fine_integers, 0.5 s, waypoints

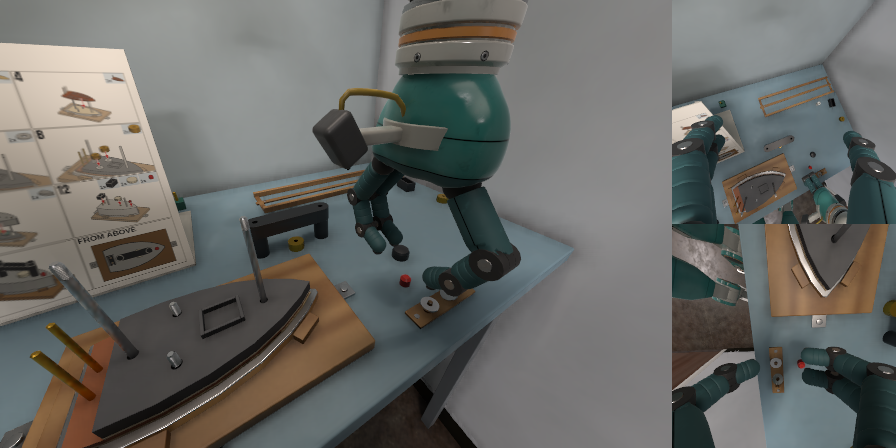R 346 -97 85, 1 1 -100, 92 39 1, 40, tips 0 -33 132, 12 24 131, -12 25 131. L 536 63 403, 48 -16 -86, -4 -99 16, 126, tips 0 75 145, 12 -74 147, -12 -74 147. Base. Head -8 32. Camera 197 -12 226, 84 -12 -53, -14 -99 0
34641,-9749,8464,17279,26225,161,3996,0,-3254,13172,1152,2407,13057,-1151,2496,13064,53618,6329,40307,28824,5,7399,12610,0,7513,14545,1151,-7405,14655,-1151,-7405,14655,0,0,0,-1395,5575

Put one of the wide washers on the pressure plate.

34930,-15050,5403,17313,26302,102,3011,0,-2402,12915,1151,2233,12995,-1151,2201,13013,53626,6326,40257,28835,11,7388,12610,0,7513,14545,1152,-7405,14655,-1151,-7405,14655,2,-26,4,-1412,5558
